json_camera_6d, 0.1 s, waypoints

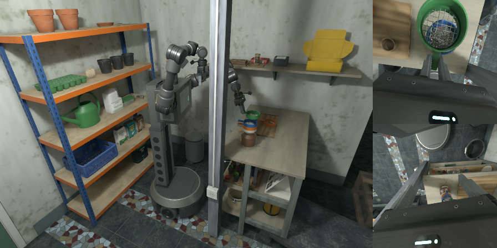R 119 -315 1582, 4 88 47, 32 -45 83, 110. L 439 -93 1652, 34 90 28, -52 42 -74, 17. Base. Camera 969, -4 -88 -47
{"right": {"position": [0.119, -0.315, 1.582], "rotation": [-0.945, -0.117, 0.305, 0.324, -0.455, 0.830], "gripper": 0.110}, "left": {"position": [0.439, -0.093, 1.652], "rotation": [0.787, -0.109, -0.607, -0.516, 0.423, -0.745], "gripper": 0.017}, "base": [0.000, 0.000, 0.000]}

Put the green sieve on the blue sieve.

{"right": {"position": [0.120, -0.315, 1.583], "rotation": [-0.945, -0.118, 0.304, 0.324, -0.454, 0.830], "gripper": 0.110}, "left": {"position": [0.428, -0.081, 1.647], "rotation": [0.804, -0.122, -0.582, -0.488, 0.424, -0.762], "gripper": 0.000}, "base": [0.000, 0.000, -0.001]}
